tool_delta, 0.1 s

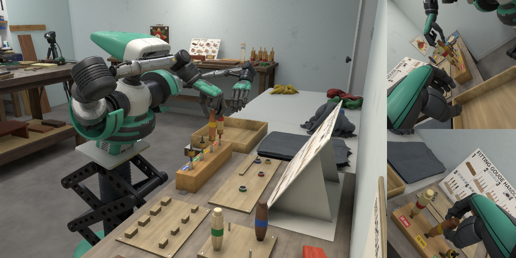R 66 324 1120, 4 100 0, 99 -4 -12, 15, tips 14 32 124, 23 62 126, 4 62 125, -10 43 56, -22 42 51. L 182 374 1400, -13 94 -32, 35 34 87, 34, tips 15 -22 125, 21 -71 125, 4 -71 126, -12 -72 122, -27 -74 109. Base. Camera 524, 0 32 95, 100 0 0

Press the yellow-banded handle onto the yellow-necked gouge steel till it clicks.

R499498513501500500485t505532487i497482493m501482492r500500500l501499501 L500500500500500500499t500500500i500500500m500500500l500500500
